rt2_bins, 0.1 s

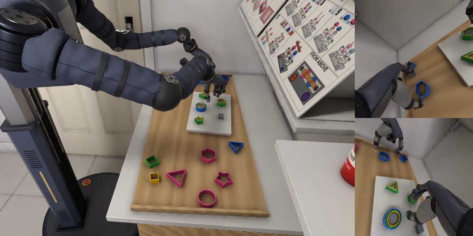R 601 108 82, 5 1 -100, 80 60 5, 38, tips 15 21 124, 24 74 125, 6 73 125, -10 40 62, -22 39 56. L 611 360 64, 0 0 -100, -100 9 0, 67, tips 15 -6 124, 24 -88 125, 7 -87 125, -10 -40 66, -21 -39 60. Base. Camera 336 -756 660, 10 78 -62, 99 -13 0

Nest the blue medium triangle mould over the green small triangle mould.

0 131 109 128 127 129 120 155 128 128 128 128 128 128 128 128 128 128 128 129 128 128 128 128 128 128 128 128 128 78 128 128 128 128 128 128 128 128 128 128 128 128 128 128 128 128 128 128
